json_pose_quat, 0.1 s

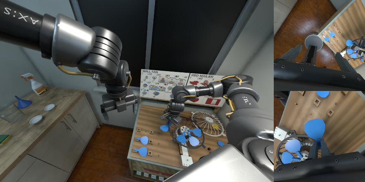R 387 -389 1018, 1 0 -100, 97 25 1, 11. L 382 -61 1302, 0 0 -100, 0 -100 0, 110. Base. Head -22 39. Camera 130 -32 1637, 72 -29 -63, -37 -93 0
{"right": {"position": [0.387, -0.389, 1.018], "rotation": [0.002, 0.612, 0.791, 0.002], "gripper": 0.011}, "left": {"position": [0.382, -0.061, 1.302], "rotation": [0.000, 1.000, 0.000, 0.000], "gripper": 0.110}, "base": [0.000, 0.000, 0.000], "head": [-0.381, 0.680]}

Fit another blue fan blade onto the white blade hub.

{"right": {"position": [0.365, -0.426, 1.021], "rotation": [-0.002, 0.757, 0.653, 0.001], "gripper": 0.000}}
